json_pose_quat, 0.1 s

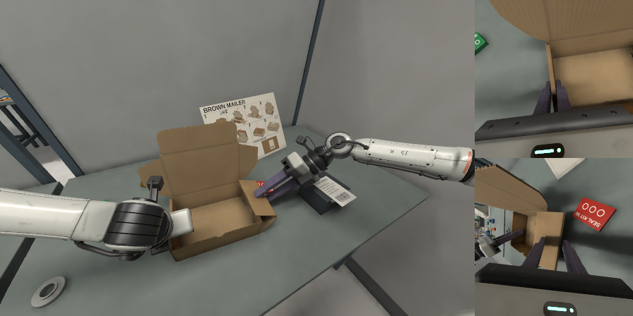R 457 -203 876, 15 70 -70, 3 -71 -70, 46. L 438 81 837, 47 1 -88, 4 -100 0, 13. Base. Camera 154 -25 1277, 77 -23 -59, -28 -96 0
{"right": {"position": [0.457, -0.203, 0.876], "rotation": [0.381, -0.922, 0.015, -0.073], "gripper": 0.046}, "left": {"position": [0.438, 0.081, 0.837], "rotation": [0.002, -0.970, -0.018, -0.242], "gripper": 0.013}, "base": [0.000, 0.000, 0.000]}

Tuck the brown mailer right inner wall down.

{"right": {"position": [0.456, -0.186, 0.880], "rotation": [0.380, -0.922, 0.017, -0.076]}, "left": {"position": [0.438, 0.081, 0.836], "gripper": 0.012}}
